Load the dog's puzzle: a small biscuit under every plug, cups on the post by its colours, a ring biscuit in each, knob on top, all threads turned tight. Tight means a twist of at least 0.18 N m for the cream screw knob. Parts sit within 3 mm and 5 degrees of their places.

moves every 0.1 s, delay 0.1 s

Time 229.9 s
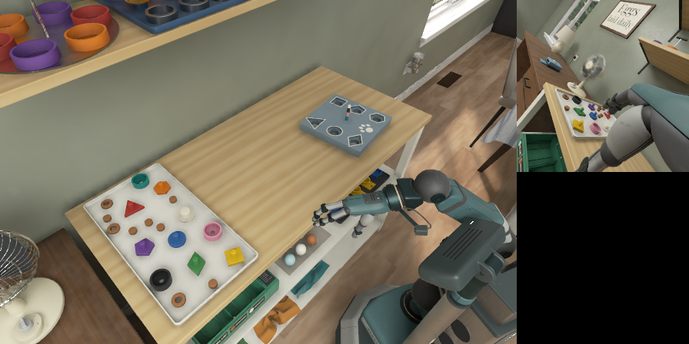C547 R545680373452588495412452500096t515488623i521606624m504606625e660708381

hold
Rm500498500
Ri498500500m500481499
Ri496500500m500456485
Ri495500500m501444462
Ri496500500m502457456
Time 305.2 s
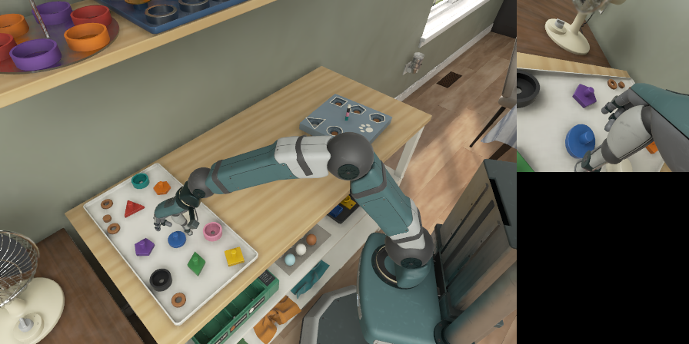C547 R434710393500600500402500518076t515496625i520599626m504575622e543623377

Rm502521500
hold
hold
hold
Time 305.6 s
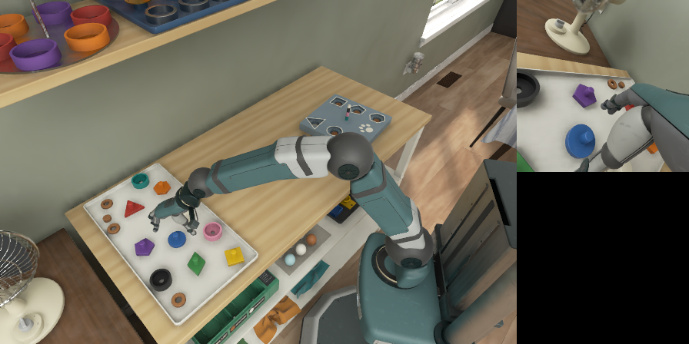C547 R434710393500600500402500518096t515488623i524602626m506605626e543623377

hold
R500501500t500506502i500499500m500497500
Rt500517502i500491500m500489500
R500501500t500516501m500489499
R500501500m500489500
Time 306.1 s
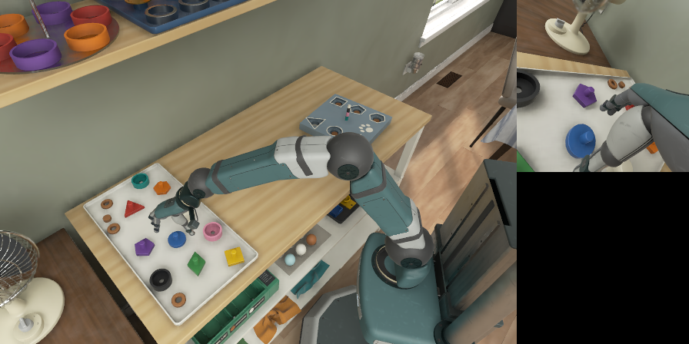C547 R434710393500600500402500518084t515498625i523595627m506599626e543623377

R501501500t500507499i500494499m500488500
R501502500t500512499i500491499m500488500
R500502500t500514500i500490500m500488500
R500502500t500512500i500489500m500488500
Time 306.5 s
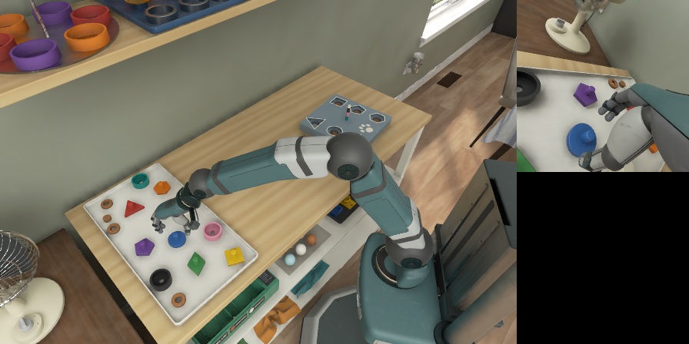C547 R434711393500600500402500518059t515511624i523586625m506585625e543623377

R500502500t500510500i500488500m500488500
R500502500t500509500i500488500m500488500
R500503500t500508500i500488500m500488500
R500504500t500508500i500495500m500495500
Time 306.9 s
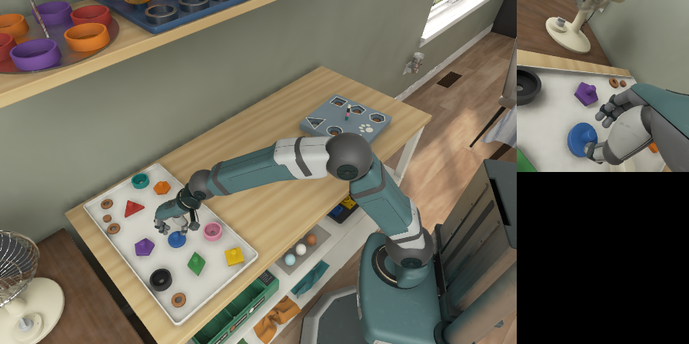C547 R434712393500600500402500518033t515523624i523572626m506571625e543623377

R500507500t500502500i500494500m500495500
R500511500t500503500
R500511500
R500507500t501506499i500496499m500496499
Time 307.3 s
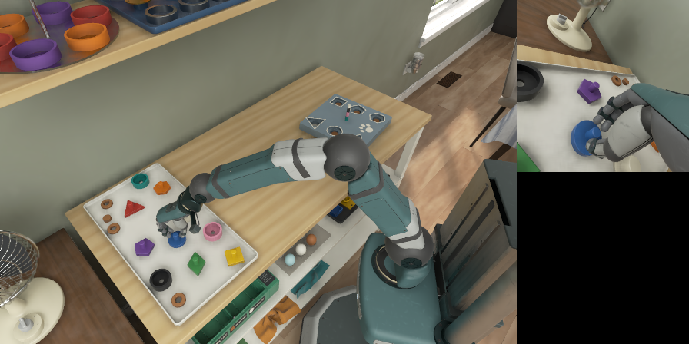C547 R434715393500600500402500518022t515528624i523565626m506564625e541624377

R500503500t500501500i500498500m500499500
Ri501500500m501500500
Ri500501500
Ri500501500m500501500
Rt500504500i500495500m500495500
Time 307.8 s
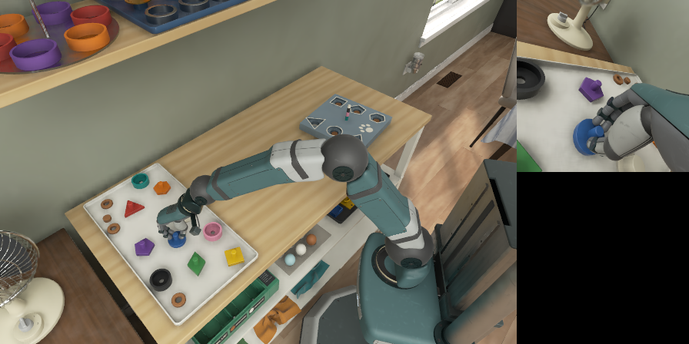C547 R434717393500600500402500518018t515530624i524564625m507563625e541624378

Rt500505500i500495500
Rt500505500i500495500m500495500
Rt500504500i500494500m500495500
Rt500501500i500499500m500499500
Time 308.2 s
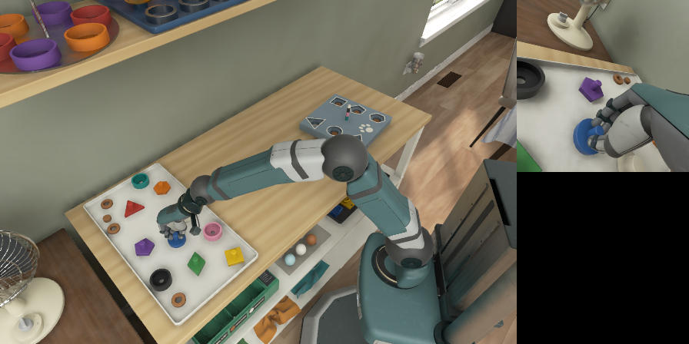C547 R434717393500600500402500518011t515533625i524559626m507559625e541624378

Rt500505499i499498499m500498499
Rt501509497i499497498m500497498
hold
Rt501509497i499495498m499495498
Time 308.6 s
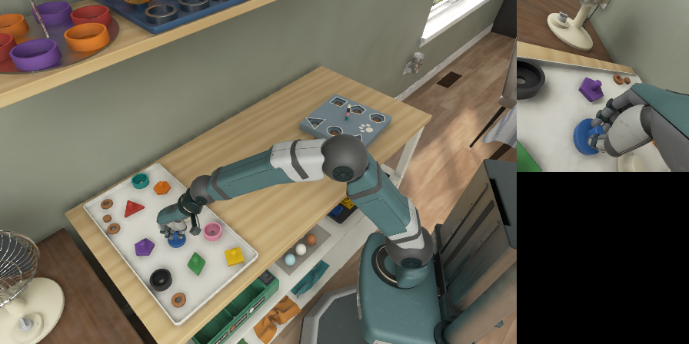C547 R434717393500600500402500518009t515535624i524559625m507558625e541624378

Ri499495499
hold
R500496500
R500492500
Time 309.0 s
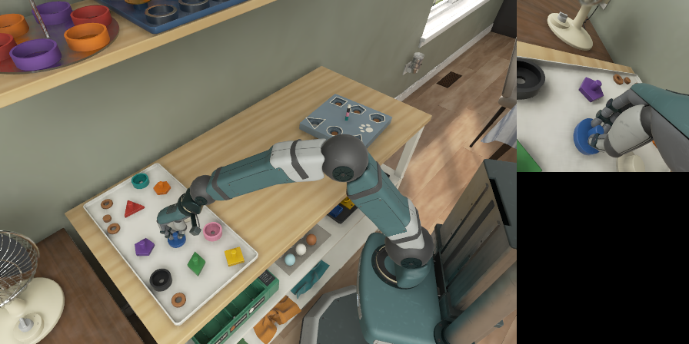C547 R434717393500600500402500518008t515535624i524559626m506557625e541624378

R500488500
R500486500
R500490500
R500496500
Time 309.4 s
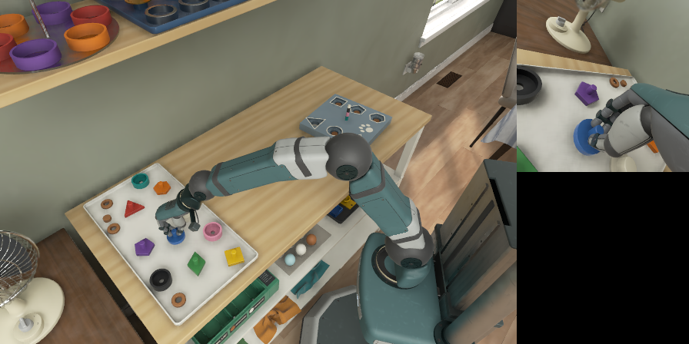C547 R434712393500600500402500518008t515535624i524559626m506557625e542623377

hold
hold
R506493506500501500500
R513486514500503500500
R523485525500505500500t500507498i499494498m500497499
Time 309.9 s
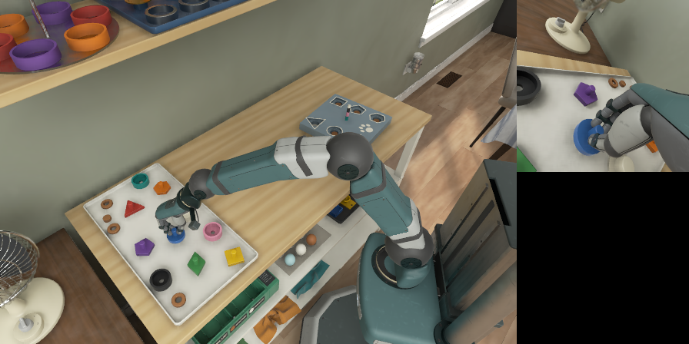C547 R435710394500600500402500519008t515535624i524559626m506557625e544622377

R531489533500507500500
R535493538500509500500
R536495540500510500500
R536497542500510500500
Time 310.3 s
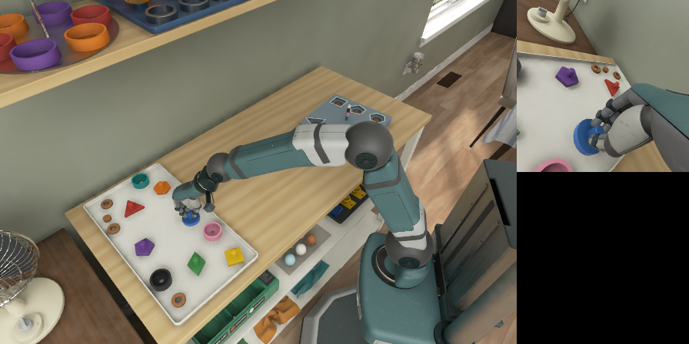C547 R447705407499600500404500528008t515535624i524558626m506557625e553617380

R537498542500510500500
R538498542500511500500
R537499542500511500500
R538499542500511499500
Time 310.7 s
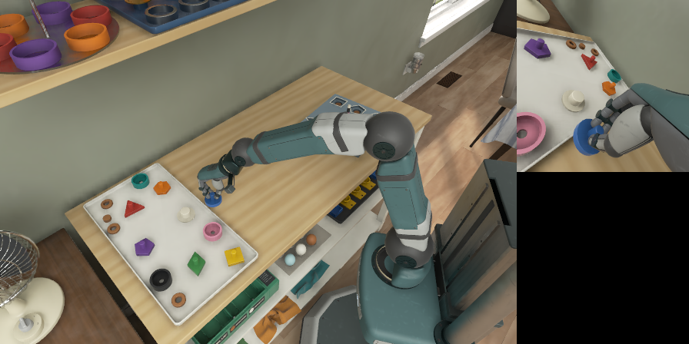C547 R462704424499600500410499543008t515535624i524558626m506557625e563613382

R538499541500511499500
R539498540500511500500
R540499540500511500500
R541499540500512500500
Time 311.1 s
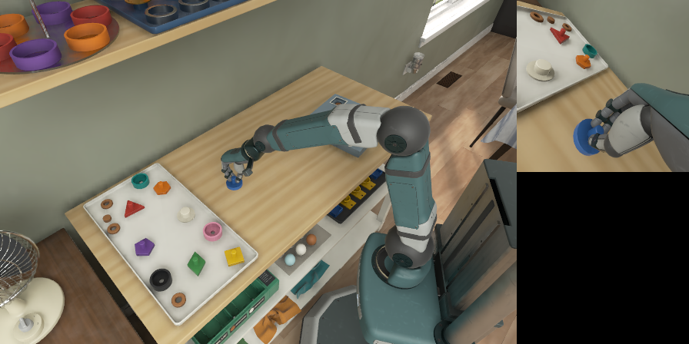C547 R478704440499600499418499557008t515535624i524558626m506557625e570611383

R541499540500512500500
R542499538501512500500
R543499538501512500500
R543499537500512500500
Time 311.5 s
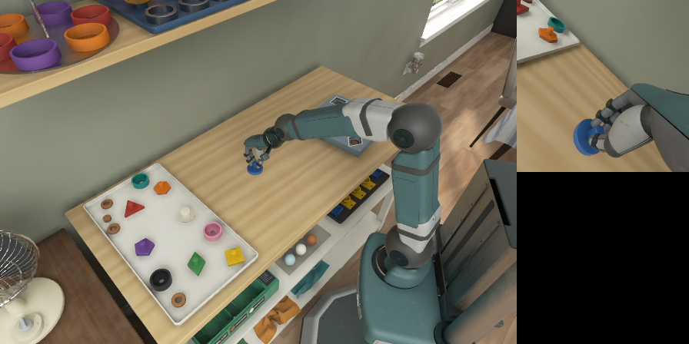C547 R495703456498600500430499571008t515535624i524558626m506557625e575610384

R543499536500512499500
R544499536500512500500
R545499535501512500500
R546499534501512500500
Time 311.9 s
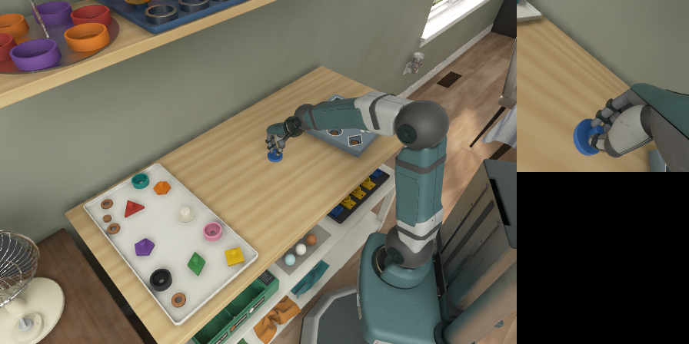C547 R513703471498600500444499583008t515535624i524558626m506557625e579610386

R547499534500512499500
R547499534500512499500
R546499533501512500500
R547499532501512500500
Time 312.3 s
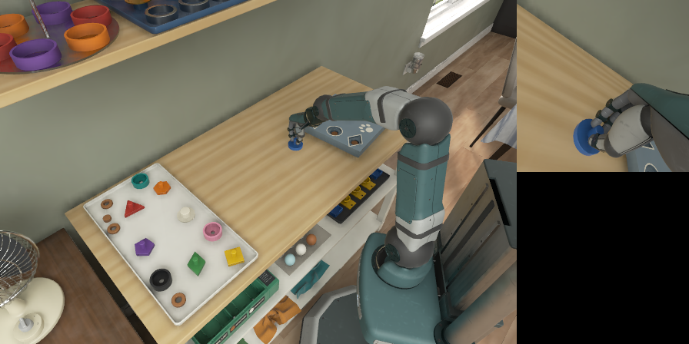C547 R531703485498600500459499591008t515535624i524558626m506557625e582610389

R547500532500511500500
R547500532500511499500
R547501532501511500500
R545503530501510500500
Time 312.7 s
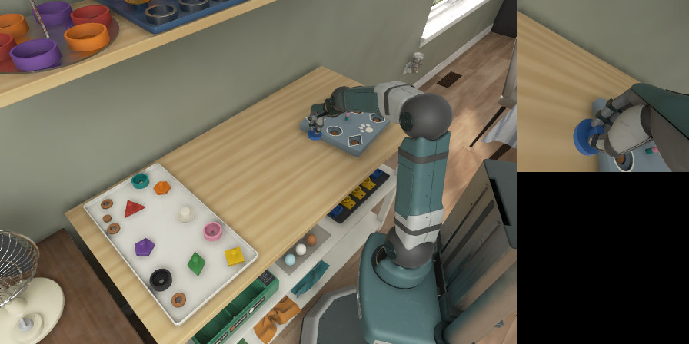C547 R550702499497600501476499597008t515535624i524558626m506557625e584611395

R542506528501509500500
R533509522500507499500
R522510514500504499500
R511507506
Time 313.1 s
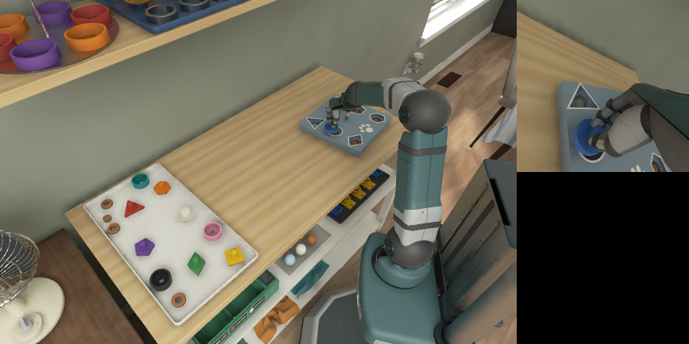C547 R567705510497600501489498599008t515535624i524558626m506557625e587614403

R505502502501501500500
hold
R500500500
R500501500
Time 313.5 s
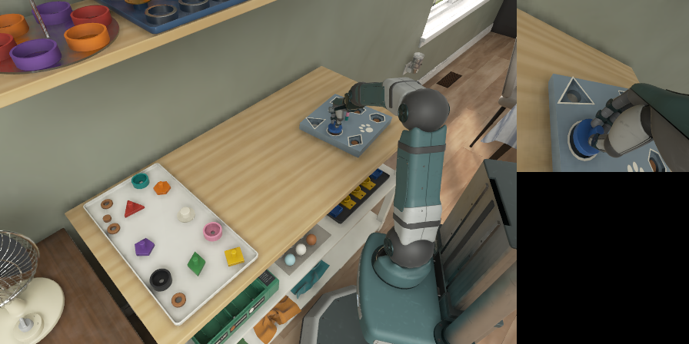C547 R570707512497600502491498600008t515535624i524558626m506557625e587615404

R500503500503498499500
R500506499506497498500
R500507499504497498500
R500507499
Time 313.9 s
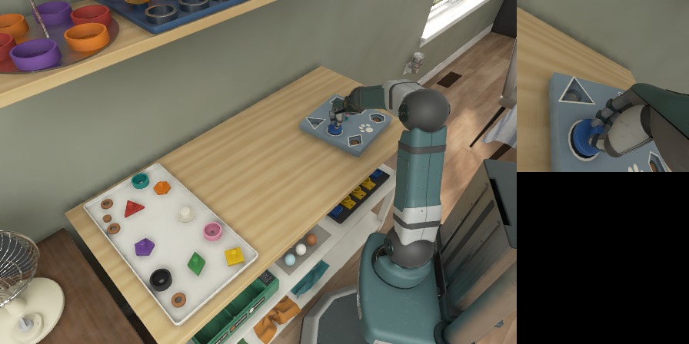C547 R570708512499600507488493599008t515535624i524558626m506557625e587615404

R500509501499500500500
R500511501497501500500
R501513502494501500500
R501514502492500499500
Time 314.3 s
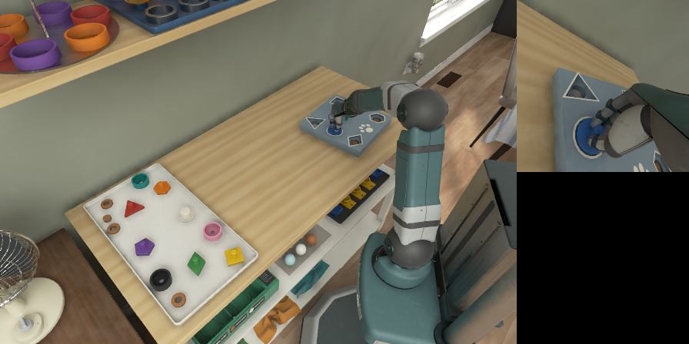C547 R570711512500600505487495599008t515533624i524557625m506555624e587616406

R500513501491500499500
R500514500492500499500
R500514498499500500500
R501514496505500500500
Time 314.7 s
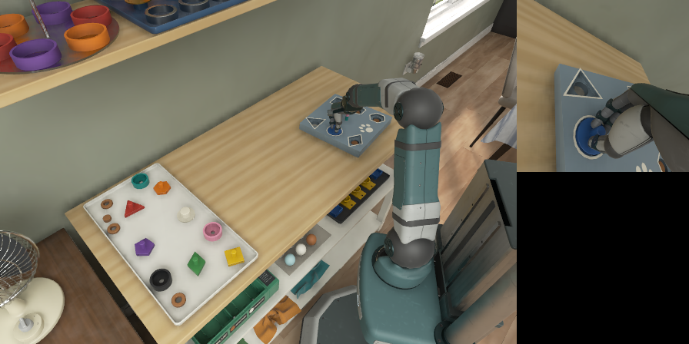C547 R570713513500600496488504599008t514533624i524556625m506555624e586618410

R501514497505500500500
hold
hold
R500509500t501506499i499497499
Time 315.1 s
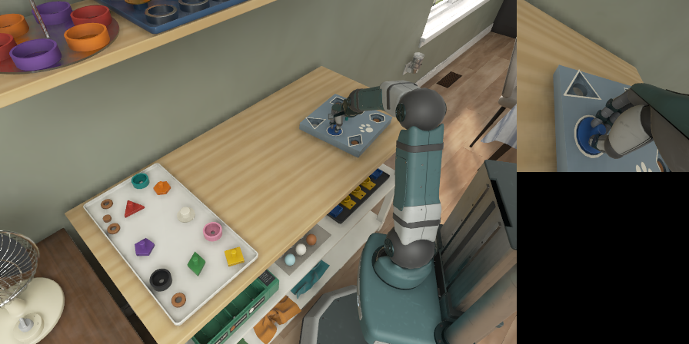C547 R570712512499600503488497599008t514535624i524558626m506557625e587616408

R500504500t500502500i500499500m500499500
R500502500t500499500i500501500m500501500
R500501499t500497500i500503500m500503500
R496493496500499500500t500494500i500505500m500506500
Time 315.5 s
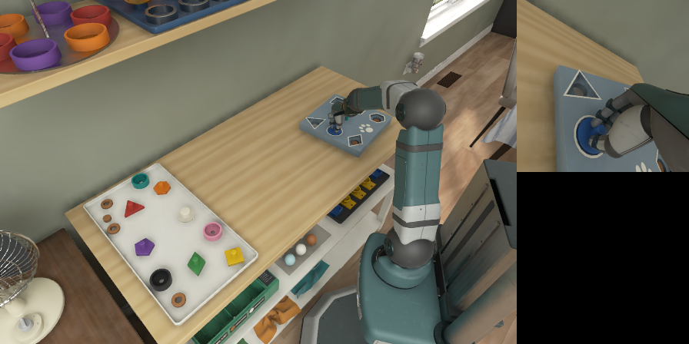C547 R570712512500600502488498599009t514534624i524559626m506558625e587616407

R489484491500497500500t501486500i501514499m500515499
R476480482501494499500t501490500i500512499m500515498
R465483475501491499500i499508500m501510498
R459488471500489499500i499502500m501503500
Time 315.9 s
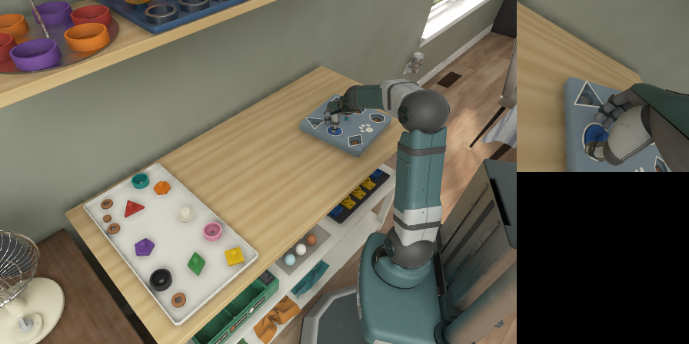C547 R563706507500600503481497598034t515523624i525571625m506573624e586614402

R456493469500488499500m500498501
R454496468500488499500i500499500m500496501
R454498468500488499500
R454500468499488499500
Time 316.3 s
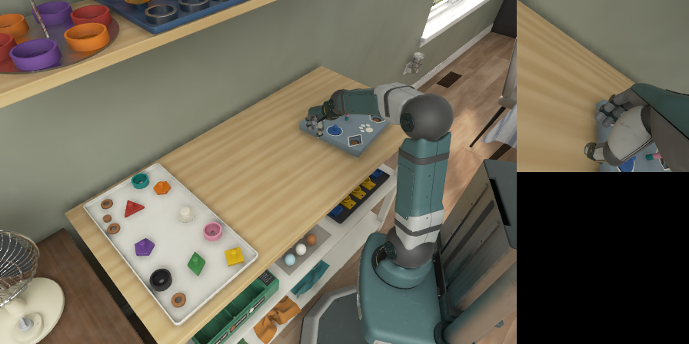C547 R545703494502600503464497593035t515522624i524572625m506573625e584611393

R453501467500487499500
R453501467500487499500
R453500467500487500500
R453501467500487500500
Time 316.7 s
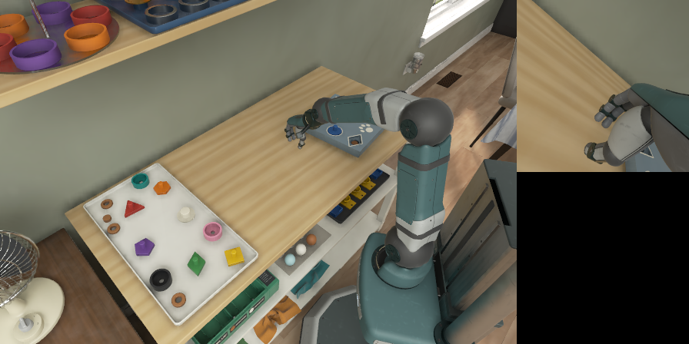C547 R526703480503600504447498585035t515522624i524571625m506572625e581610388

R454501467500486499500
R453501466500486499500
R453500465500486500500
R454500465501487500500
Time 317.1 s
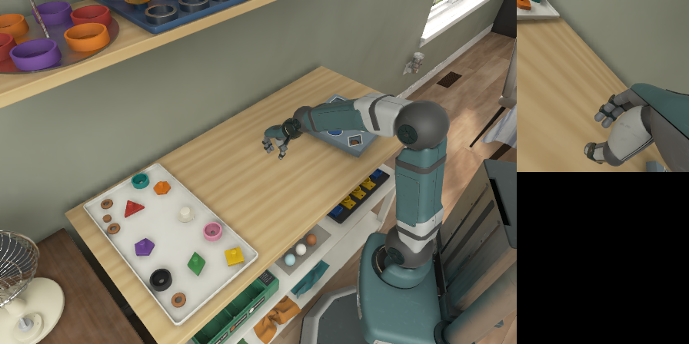C547 R508704466503600505431499572035t515522624i524571625m506572625e578610385

R455501465501487500500
R455501465500487500500
R454501464500487499500
R455501464500487500500
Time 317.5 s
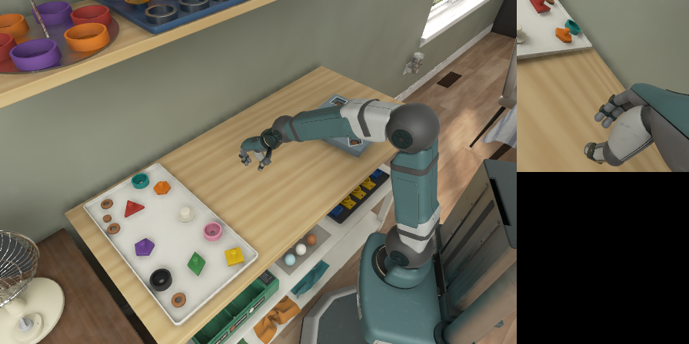C547 R489704452503600507418499557035t515522624i524571625m506572625e574610384

R456501464501487500500
R456500464501488500500
R456500463501488500500
R456501463501488500500
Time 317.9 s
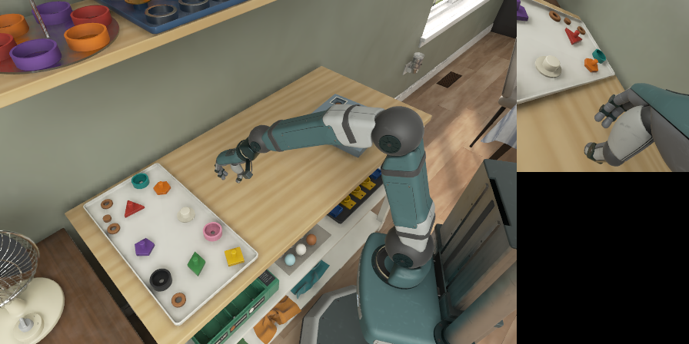C547 R471704438503600509409499541035t515522624i524571625m506572625e566612384

R457501463501489500500
R457500463500489500500
R458500462501489500500
R459501462501489500500
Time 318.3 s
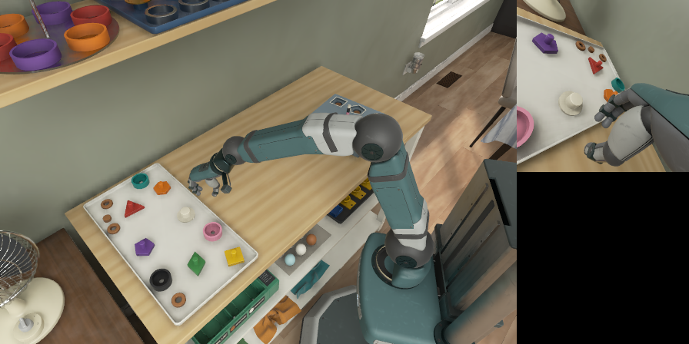C547 R453704422502599511403499524035t515522624i524571625m506572625e557616383

R458501463501490500500
R458502463501491500500
R459502463501491500500
R459503463501491500500
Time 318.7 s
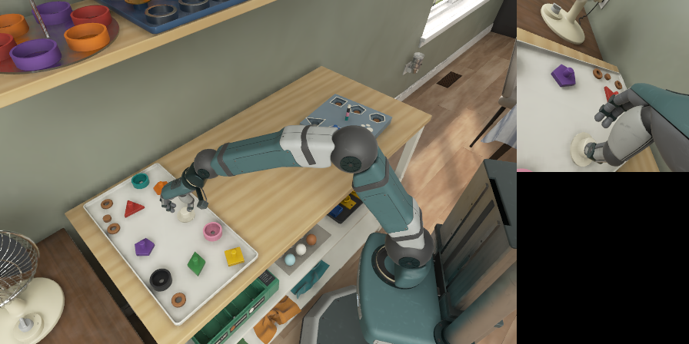C547 R435705407501599512400500509035t515522624i524571625m506572625e546621381

R459504464501492501500
R460507465501492501500
R464508467501493500500
R472509474500495500500
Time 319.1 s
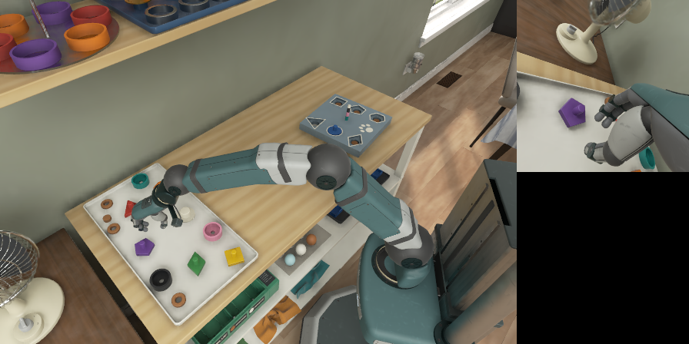C547 R418707392500599514400500497035t515522624i524571625m506572625e533631378

R480508482500497501500
R490505490
hold
hold
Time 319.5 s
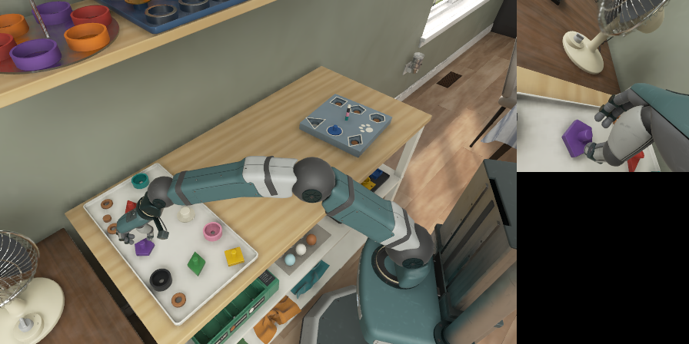C547 R411710386499599514400500493035t515522624i524571625m506572625e526638375

R500499500
R500501500t500504500i500495500m500495500
R500505500
R500509500i500495500m500495500
R500512500t500503500i500495500m500495500
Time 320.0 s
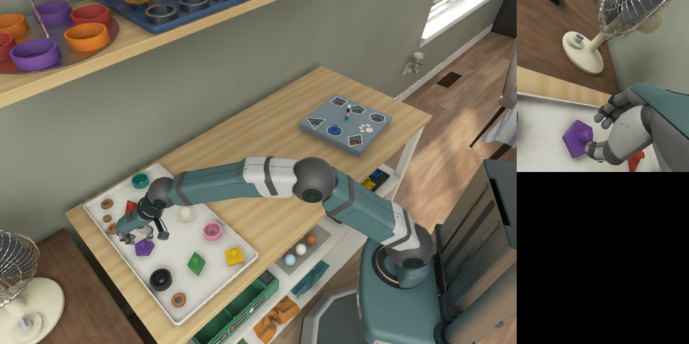C547 R411711386499599514400500493029t515525624i524568625m506568625e526638375

R500512501t500503500i500495500m500495500
R500510501t500503500i500495500m500495500
R500507500t500503500i500495500m500495500
Rt500503500i500495500m500495500
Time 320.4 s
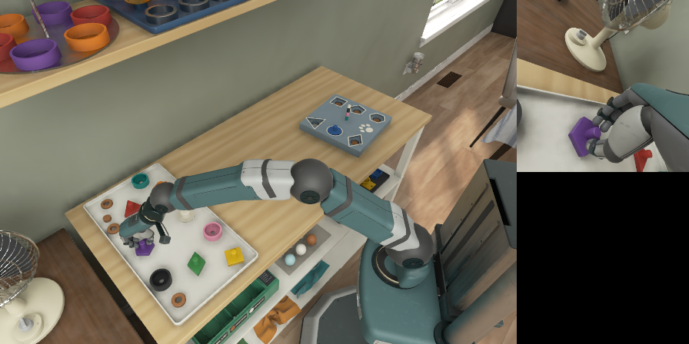C547 R411716386499599514400500493020t515528624i524562625m506563625e525640376

R500501500t500504500i500495500m500495500
Rt500504500i500495500m500495500
Rt500504500i500495500m500495500
Rt500501500i500499500m500499500
